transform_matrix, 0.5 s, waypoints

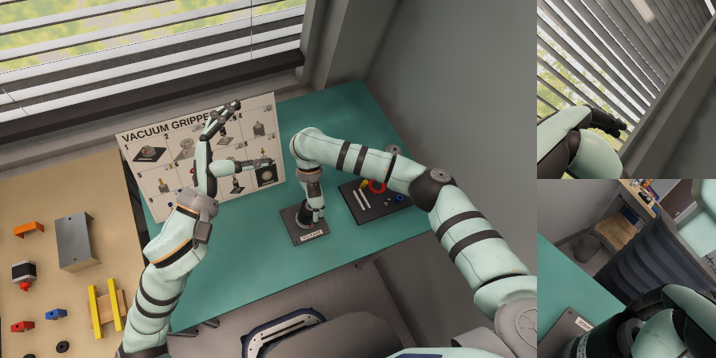R 432 -127 117, 0 0 -100, -99 15 0, 49, tips 13 7 104, 18 68 105, 3 70 105. L 447 45 539, 15 -98 12, -93 -18 -31, 81, tips 13 10 103, 18 -89 104, 3 -89 105. Base. Camera 182 134 953, 40 -19 -90, -35 -93 4
right matrix: -0.154 -0.988 -0.004 0.432 -0.988 0.154 -0.004 -0.127 0.005 0.003 -1.000 0.117; gripper: 0.049; thumb: 0.013 0.007 0.104; index: 0.018 0.068 0.105; middle: 0.003 0.070 0.105
left matrix: -0.330 -0.931 0.154 0.447 0.063 -0.184 -0.981 0.045 0.942 -0.314 0.119 0.539; gripper: 0.081; thumb: 0.013 0.010 0.103; index: 0.018 -0.089 0.104; middle: 0.003 -0.089 0.105
base: 0.000 0.000 0.000

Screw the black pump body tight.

right matrix: -0.860 -0.510 -0.005 0.431 -0.510 0.860 0.003 -0.126 0.003 0.005 -1.000 0.117; gripper: 0.034; thumb: 0.014 0.021 0.103; index: 0.017 0.058 0.104; middle: 0.003 0.063 0.104
left matrix: -0.330 -0.931 0.154 0.446 0.063 -0.185 -0.981 0.045 0.942 -0.314 0.120 0.540
